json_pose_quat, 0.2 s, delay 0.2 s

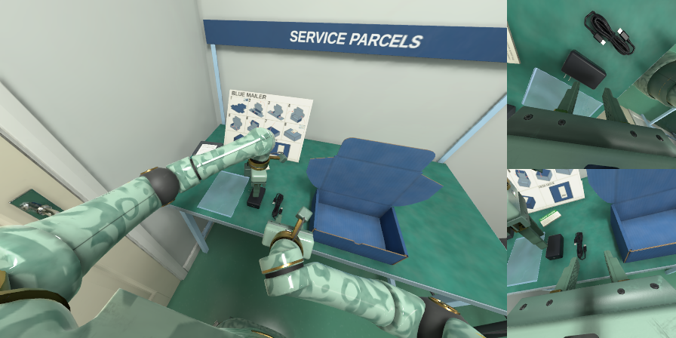R 404 -11 127, 80 -2 -60, -3 -100 0, 47. L 525 125 92, -5 6 -100, -94 -33 3, 43. Base. Head 16 45. Camera 141 23 588, 68 20 -70, 28 -96 0
{"right": {"position": [0.404, -0.011, 0.127], "rotation": [0.007, 0.895, -0.013, 0.447], "gripper": 0.047}, "left": {"position": [0.525, 0.125, 0.092], "rotation": [0.010, -0.815, 0.578, 0.036], "gripper": 0.043}, "base": [0.000, 0.000, 0.000], "head": [0.280, 0.780]}

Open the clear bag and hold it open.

{"left": {"position": [0.519, 0.124, 0.098], "rotation": [0.006, -0.679, 0.734, 0.008], "gripper": 0.036}, "head": [0.278, 0.780]}
